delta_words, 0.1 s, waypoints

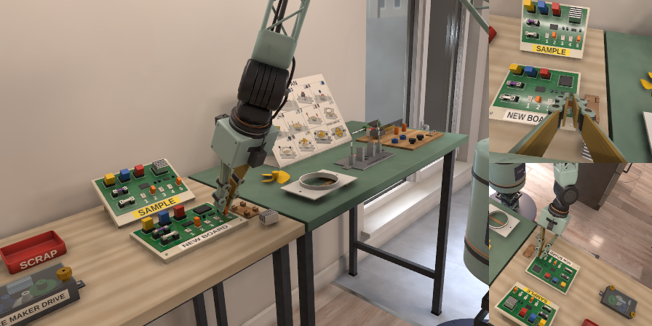R -86 391 897, -33 87 36, 75 1 66, 9. Base. Camera 446, -3 31 95, 100 8 0

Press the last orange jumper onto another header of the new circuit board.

R down 2 tipright 1 open 8 B500500500
